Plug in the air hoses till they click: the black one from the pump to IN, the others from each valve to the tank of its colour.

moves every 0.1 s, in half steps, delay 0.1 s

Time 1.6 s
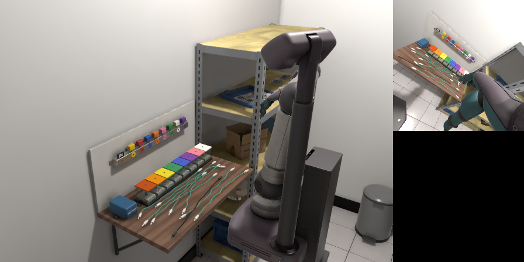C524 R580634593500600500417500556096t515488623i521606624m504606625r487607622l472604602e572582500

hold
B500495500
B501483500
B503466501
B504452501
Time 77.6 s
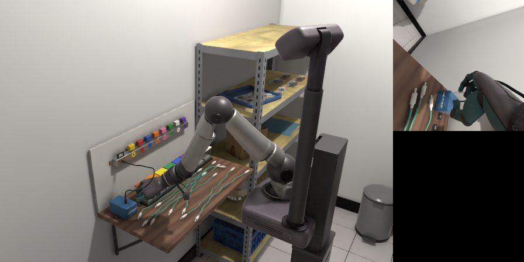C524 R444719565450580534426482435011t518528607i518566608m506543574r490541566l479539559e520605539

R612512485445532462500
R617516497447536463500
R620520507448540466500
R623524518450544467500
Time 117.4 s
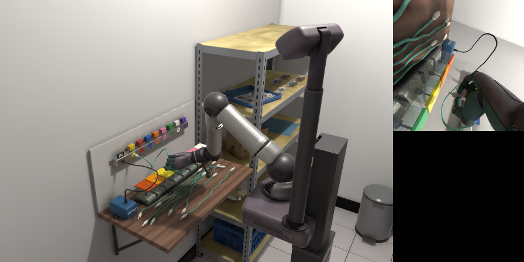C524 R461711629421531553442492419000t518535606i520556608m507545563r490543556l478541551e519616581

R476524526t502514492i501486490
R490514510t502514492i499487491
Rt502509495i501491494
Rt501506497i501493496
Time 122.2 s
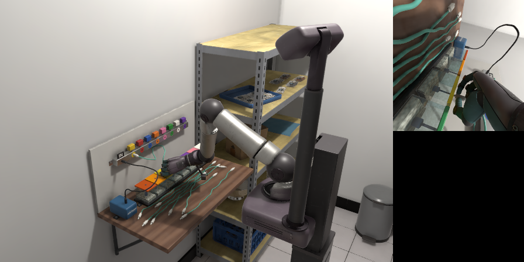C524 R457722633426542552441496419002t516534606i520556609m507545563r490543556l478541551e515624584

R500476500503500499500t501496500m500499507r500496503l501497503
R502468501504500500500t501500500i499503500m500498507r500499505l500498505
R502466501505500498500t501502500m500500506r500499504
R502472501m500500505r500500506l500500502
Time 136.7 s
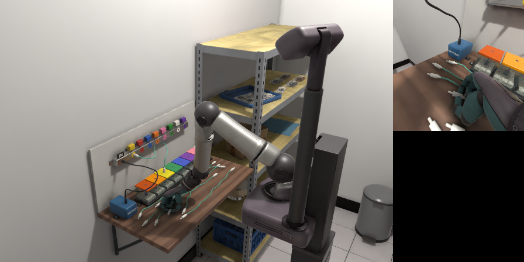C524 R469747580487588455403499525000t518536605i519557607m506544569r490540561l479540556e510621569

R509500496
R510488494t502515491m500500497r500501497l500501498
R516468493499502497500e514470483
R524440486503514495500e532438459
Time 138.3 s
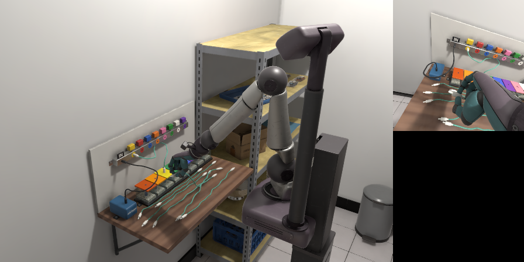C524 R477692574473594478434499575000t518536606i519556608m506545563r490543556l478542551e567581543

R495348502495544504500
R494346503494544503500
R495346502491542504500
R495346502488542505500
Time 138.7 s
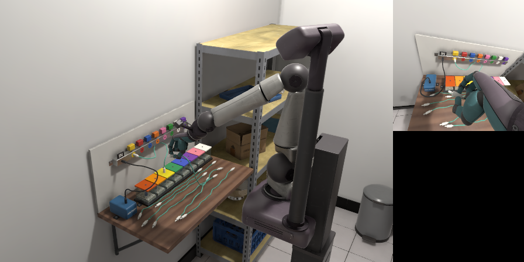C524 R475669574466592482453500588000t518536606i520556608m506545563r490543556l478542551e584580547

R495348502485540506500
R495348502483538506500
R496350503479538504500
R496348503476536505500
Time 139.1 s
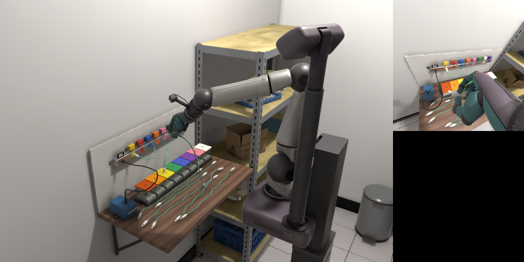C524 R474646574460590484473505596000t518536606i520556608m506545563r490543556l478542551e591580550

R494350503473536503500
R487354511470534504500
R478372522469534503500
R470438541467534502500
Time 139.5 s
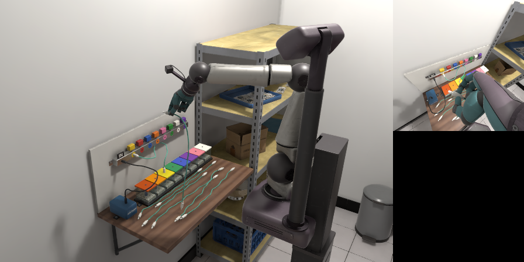C524 R472623574455587481492517598000t518536606i520556608m506545563r490543556l478542551e589580549

R462514555465532501500
R461580561463532500500
R464616565462532499500
R468630562460532498500t503514492i502486491
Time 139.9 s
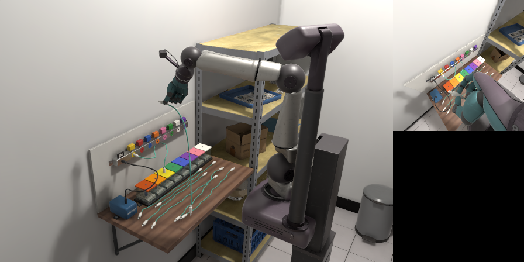C524 R467619580450583474508535593000t518536606i520556608m506545563r490543556l478542551e577580545

R470636561458530497500t503515491i502485490
R472636562456530496500t503516490
R471634564456528493500
R472632567457528492500i503484490
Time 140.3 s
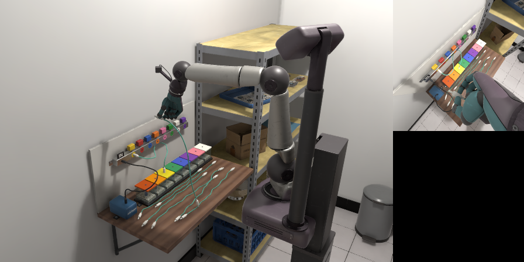C524 R461639589447577465523553581000t518536606i519556608m506545563r490543556l478542551e563581543

R470630570457526490500
R471628573467520493500t502514491i503486491
R470626575t501510495i501490494r500501499
R469624579t501508496i501492496m500501499
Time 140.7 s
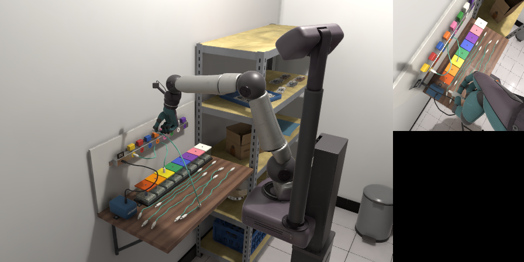C524 R456659599445571456536568564000t518536606i519556608m506545563r490543556l478542551e545587548

R469622579m500501500
R467620583t501510494i502490494
R466616582t501512493i502489493e419572558
R469600572t502513492i503487492
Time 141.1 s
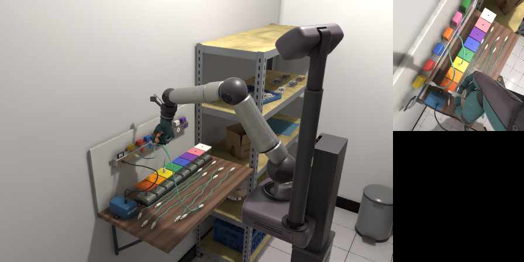C524 R450677610445569454538570560000t518536606i518556608m506546562r490544555l478542551e531596557

R471580560t502515491i503486491
R472554546t502516490i504484490
R472534534t501515491i503486491
R478518522t501510494i502490494
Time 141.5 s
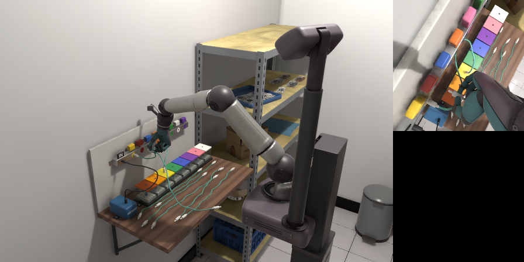C524 R445691620445569454538570560000t519536606i518556608m506546562r490544555l478542551e522605564

Rt501507496i502493496
hold
Rt500508496i502492495
hold
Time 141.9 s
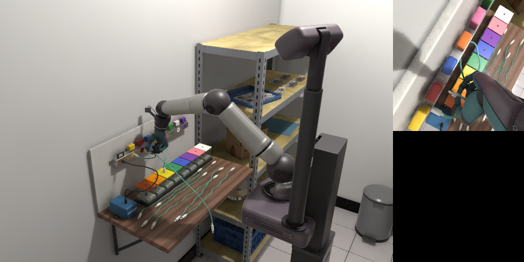C524 R442693623444569454538570560000t519536606i520556608m506546562r490544555l478542551e519609567

hold
hold
hold
hold
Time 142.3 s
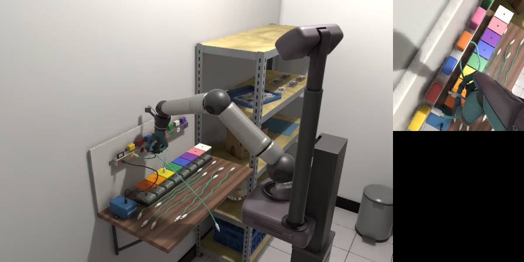C524 R442694623444569454538570560000t518536606i520556608m506546562r490544555l478542551e519609567

hold
hold
hold
hold
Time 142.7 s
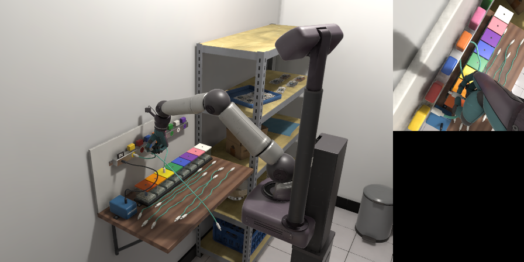C524 R442694623444569454538570560000t518536606i520556608m506546562r490544555l478542551e519609567

hold
hold
hold
hold
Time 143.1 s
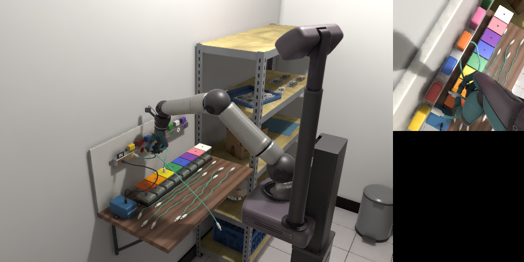C524 R442694623444569454538570560000t518536606i520556608m506546562r490544555l478542551e519609567

hold
R499498502499506502500
R495498504501512503500
R493500505502516505500
R493500505503516506500
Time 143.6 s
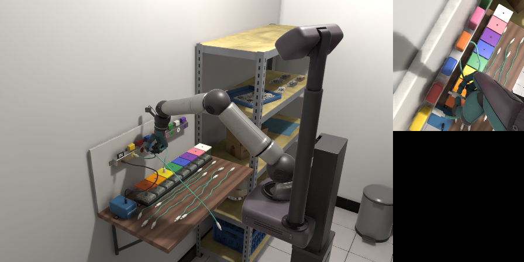C524 R441693624442569456540570559000t518536606i520556608m506546562r490544555l478542551e519609566

R493500505502512505500
R493498505
R493498505
R492498507
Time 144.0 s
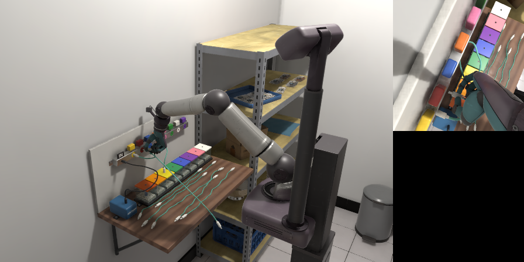C524 R439694624438568460541571557000t518536606i520556608m506546562r490544555l478542551e519609565

R492498507
R492498507
R492498507t501509496i500491495
R491496509t502511495i501489494
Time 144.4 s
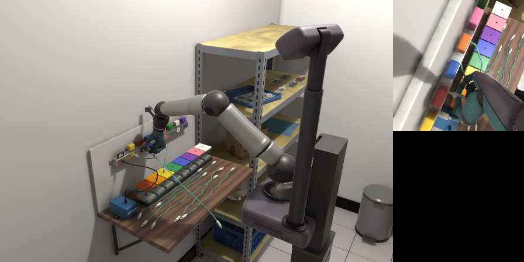C524 R438694625438568460542571557000t517536606i520556608m506546562r490544555l478542551e518610566

Rt503512494i502488493
R493498508t504514492i503486491
Rt504515492i502484490
Rt505517490i504483488
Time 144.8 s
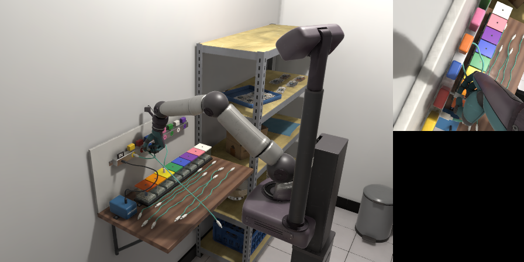C524 R437694626438568460542571557000t515536606i518557609m506546562r490544555l478542551e517611567

hold
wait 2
R496494507
R492494509
hold
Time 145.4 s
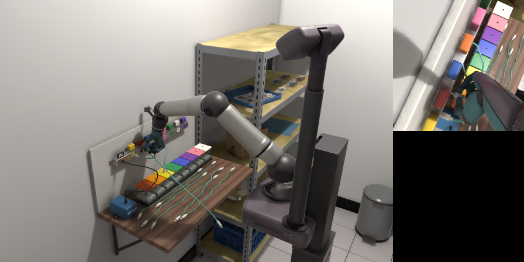C524 R437694626438568460542571557000t514537606i518557609m506546562r490544555l478542551e517611567

hold
hold
hold
R501496503
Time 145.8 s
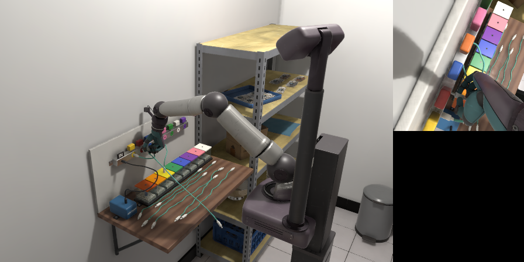C524 R437694626438568460542571557000t513537605i518557609m506546562r490544555l478542551e517612567

R505496498
R512498495
R516498493
R516498493
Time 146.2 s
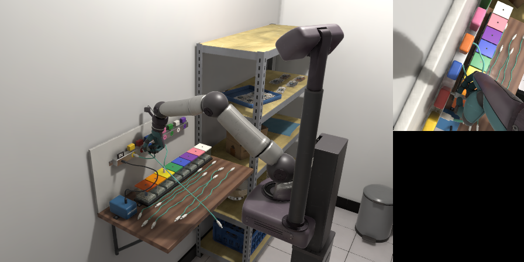C524 R437694626438568461542571557000t514537606i518556609m506546562r490544555l478542551e517611567

Rt504515492i503484490
Rt503510495i502488493
Rt503508497i501491495
Rt503508496
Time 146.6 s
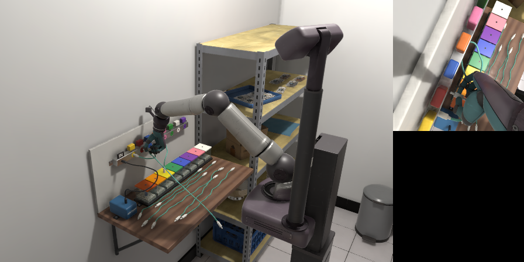C524 R439694625438568461541571557000t516536606i521556609m506546562r490544555l478542551e518609566

hold
hold
hold
hold
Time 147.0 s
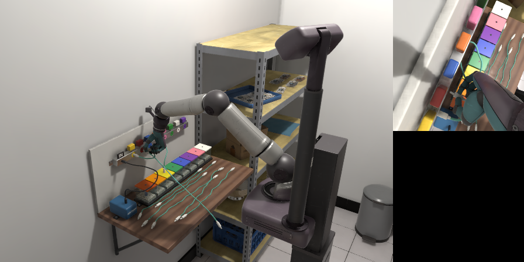C524 R439694625438568461542571557000t516536606i518556609m506546562r490544555l478542551e518609566

hold
hold
hold
R503498499498494495500
R502498501496488491500
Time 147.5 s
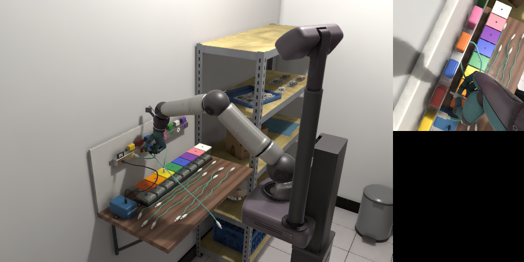C524 R439694625438568460542571557000t516536606i518556609m506546562r490544555l478542551e518609566

R499498502
R498498503
R497498505
R496498507
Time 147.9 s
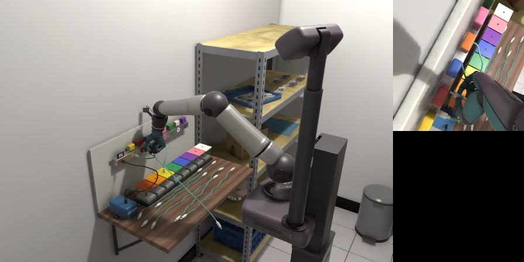C524 R438694625443570456541570558000t516536606i518556609m506546562r490544555l478542551e517611568

R494498506
R493498508
hold
R498498503
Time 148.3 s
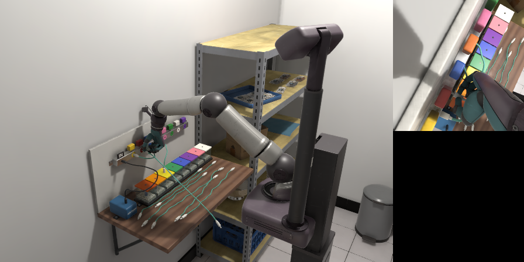C524 R437694625443570456541570558000t516536606i518556609m506546562r490544555l478542551e516613569

Rt502510495i502490494
Rt503511494i503489493
Rt503513493i503487492
Rt503514492i501486490
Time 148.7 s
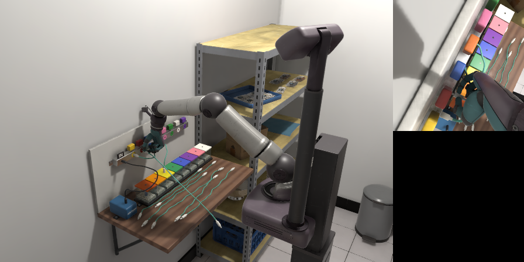C524 R437694626443570456542570558000t516536606i524556609m506546562r490544555l478542551e516613569

Rt503516491i498484489
Rt504517490i502483488
Rt504513493i503486491
Rt503509496i501490495
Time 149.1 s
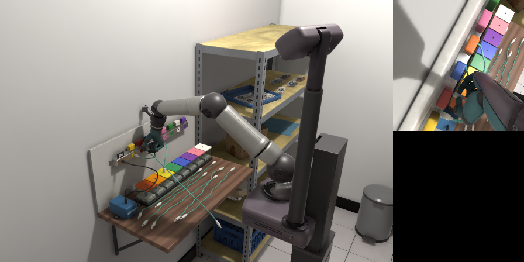C524 R437694626443570456542570558000t515536606i519556609m506546562r490544555l478542551e516613569

Ri502490494
Rt503508496i502491495
Rt503509495i502490494
R499498502t503512494i502488492
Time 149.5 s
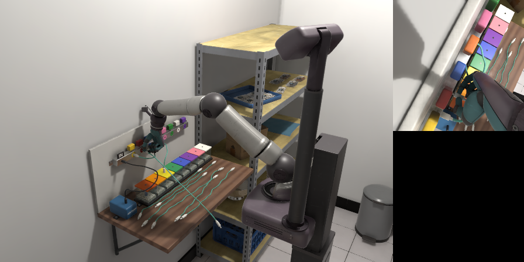C524 R437694626443570456541570558000t515536606i519556609m506546562r490544555l478542551e516613569

R496498503t504513493i503486491
R495498504t504515492i503485490
Rt505517491i504483489
R498498503t505518490i504483488
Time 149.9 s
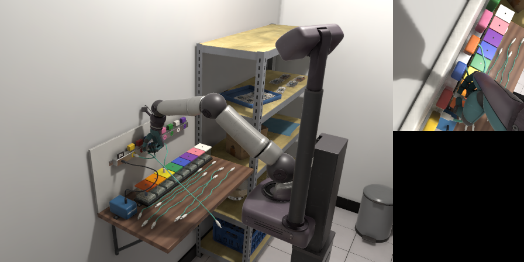C524 R437694626443570456542570558000t515536606i519556609m506546562r490544555l478542551e516614569

hold
hold
R501498503501506503500t505520488i505481486
R499496502503514504500t505521487i505479485
R499496502504520505500t505521486i505479484
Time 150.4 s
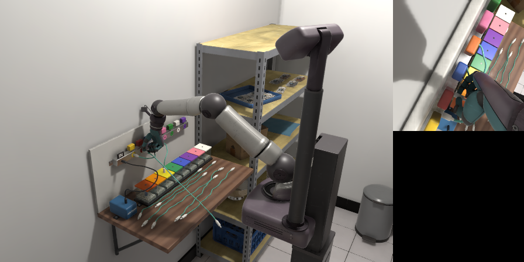C524 R436694626443569456542570558000t515536606i518556609m506546562r490544555l478542551e516614569

R498494503506522506500
R496494507504518505500
R492492509t506521486
R489492512
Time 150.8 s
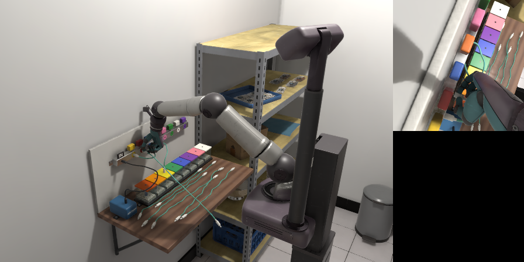C524 R436694626437569464546570555000t514537606i518556609m506546562r490544555l478542551e516612566

R487490515
R488490514
hold
hold
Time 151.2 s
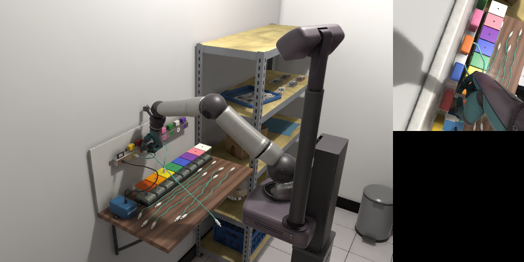C524 R435693627436569466547570554000t514537606i518557609m506546562r490544555l478542551e515613567

R494492506
hold
hold
R501492503
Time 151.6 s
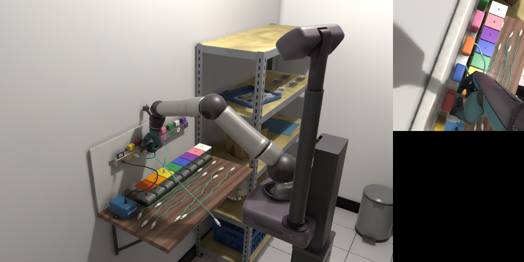C524 R434693628436569466547570554000t513537606i518557609m506546562r490544555l478542551e515614567

R505492498
R506492497
hold
hold
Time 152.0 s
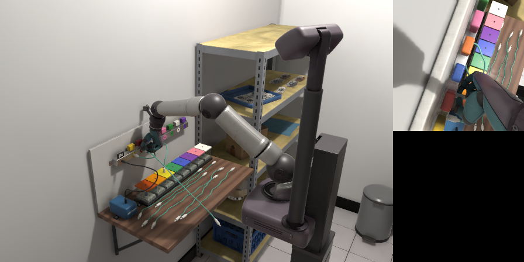C524 R435693628436569466547570554000t514537606i518557609m506546562r490544555l478542551e515613567

hold
hold
R504494500t503511494i503488493
Rt499500500i500499500
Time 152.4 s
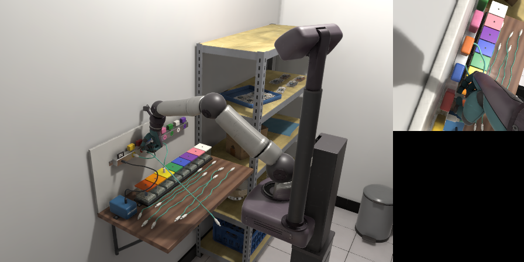C524 R435693627436569466547570554000t515537606i519557609m506546562r490544555l478542551e516612566

Rt499498500i499502500
Rt499495501i498503499
Rt501492502i499506498m500499503r500499502l500499501
Rt502495500i499505497m500498507r500497504l501498505
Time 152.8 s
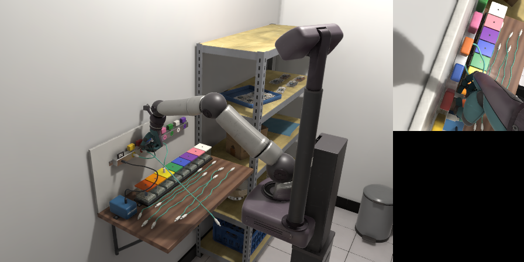C524 R435693627436568466546570554004t514534607i518561610m506546563r490544555l478542551e516612566

Rt502498499i499503498m500498507r500498504l500499504
Rt502500499i500500499m500499507r500498507l501498504
Ri500499500m500500505l501499504
Rr500499504l501499504
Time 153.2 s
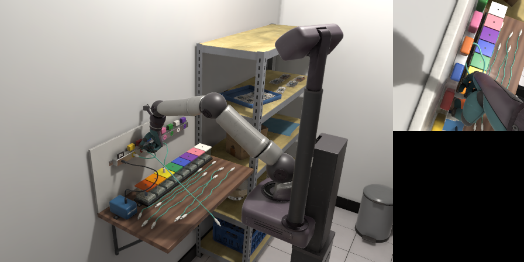C524 R435693627436569466546570554008t517531606i518564607m506543571r490540562l478539556e516612566

R508500498502498501500m500500502r500500502
R517500491503494504500i500499500r500500502
R524502486503492504500l500500501
R531502481502490505500
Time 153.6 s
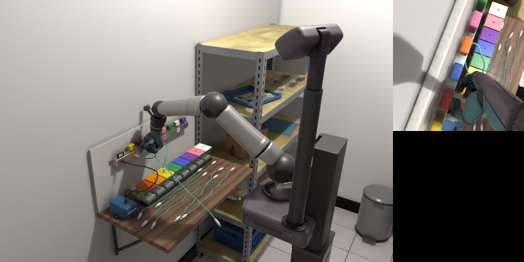C524 R436693627436568465545570555008t517530607i518564608m506543574r490540565l479539559e516612566

R529504484503492504500
R520502488
hold
hold
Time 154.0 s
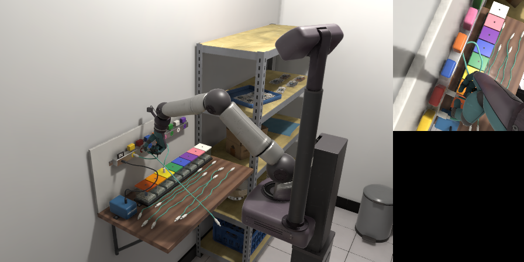C524 R440694624436568464542570558008t517531606i518563608m506543574r490540566l479539559e519608564

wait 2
R504498500
R506496501t500498500i500502500
R511488504
R520478509502498501500
R532468509509494500500
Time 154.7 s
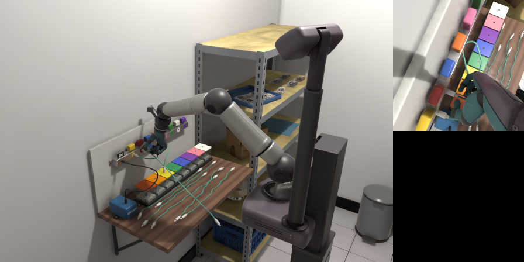C524 R440693624436568464541570558010t517529606i518565608m506543574r490540566l479539559e520607564

R543462506521490500500
R547464494537484500500
R549470482551476499500
R554478469559468497500
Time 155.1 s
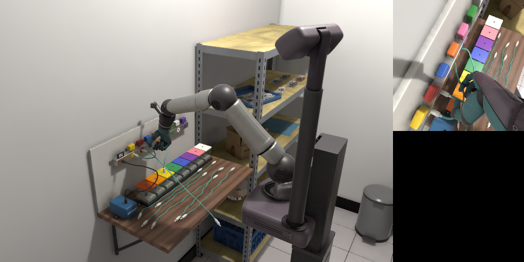C524 R446688625438571468538563568011t517529606i518565608m506543574r490540566l479539559e524602561

R560484458563462494500
R566488452560458490500
R567492446558454487500
R568498444551450483500
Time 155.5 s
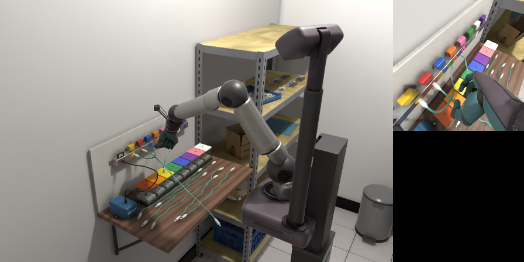C524 R455686620445581481524537590011t517529606i518565608m506543574r490540566l479539559e532595548

R568504444547446478500
R568512449541442475500
R569518451539440471500
R567522455534440471500
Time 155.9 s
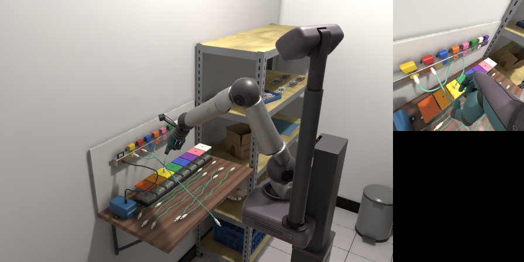C524 R465687612459590489499512599011t517529606i518565608m506543574r490540566l479539559e541590538

R564526456533438470500
R562530459529438468500
R561532461526436466500
R559534464523436467500
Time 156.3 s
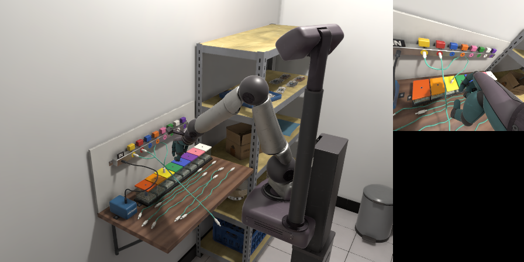C524 R475692606476597495468497595011t517529606i518565608m506543574r490540566l479539559e547587535

R556536465520436468500
R555538467520436468500
R553540468519434467500
R553540468519434467500
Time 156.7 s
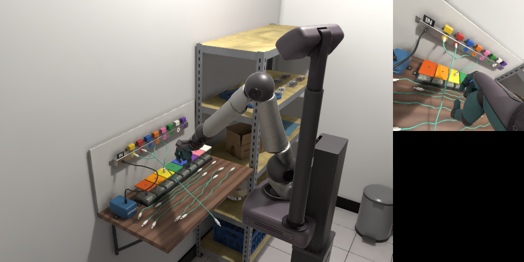C524 R484697601494600502438495578011t517529606i518565608m506543574r490540566l479539559e552585538

R552538469518432469500
R552538469517432470500
R552538469516432472500
R552540469516432472500
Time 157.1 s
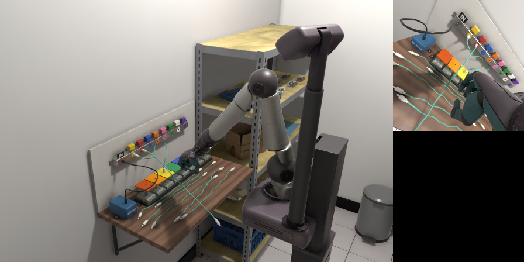C524 R492704596509599512414502552011t517529606i518565608m506543574r490540566l479539559e556583543

R552540469516432472500
R553540468515430474500
R553540468514430476500
R554540469513430477500
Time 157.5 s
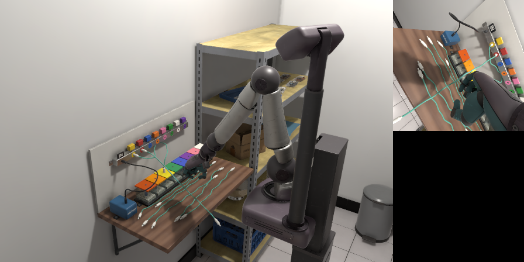C524 R500710592517595525403512519011t517529606i518565608m506543574r490540566l479539559e559583550

R554542469513430477500
R554546469512428479500
R556550470509428480500
R556554470505426482500
